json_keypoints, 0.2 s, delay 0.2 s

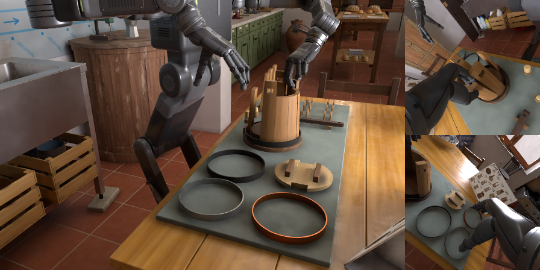R 370 -317 1093, 0 0 -100, 87 49 0, 96, tips 15 -12 123, 21 106 124, 4 106 125, -13 107 122, -28 104 102. L 362 96 1000, -2 -7 -100, 20 98 -7, 9, tips 15 -34 124, 24 -58 125, 6 -58 125, -10 -43 56, -22 -42 51. Base. Camera 876 -950 1315, -61 68 -41, 75 66 -2
{"right": {"points": [369.9, -317.2, 1212.5, 319.2, -344.9, 1092.5, 420.4, -288.3, 1092.6], "thumb": [15.0, -12.0, 123.1], "index": [21.1, 105.7, 124.2], "middle": [4.0, 106.3, 125.3], "ring": [-12.5, 106.7, 121.6], "little": [-28.1, 104.4, 102.2]}, "left": {"points": [364.2, 103.7, 1119.3, 365.0, 110.1, 998.6, 359.2, 81.5, 1000.6], "thumb": [15.5, -33.7, 123.8], "index": [23.7, -58.1, 125.0], "middle": [6.2, -57.9, 125.3], "ring": [-9.6, -42.9, 55.8], "little": [-22.1, -41.6, 50.7]}, "base": [0.0, 0.0, 0.000]}

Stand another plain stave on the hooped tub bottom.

{"right": {"points": [369.9, -317.0, 1212.6, 319.2, -344.8, 1092.5, 420.4, -288.1, 1092.7]}, "left": {"points": [357.6, 84.0, 1107.8, 361.7, 94.4, 987.9, 356.7, 75.0, 987.7], "thumb": [16.2, -46.0, 120.3], "index": [22.5, -51.5, 122.8], "middle": [6.3, -51.4, 122.1], "ring": [-9.8, -42.3, 56.1], "little": [-21.7, -41.7, 51.0]}, "base": [0.1, 0.1, 0.000]}
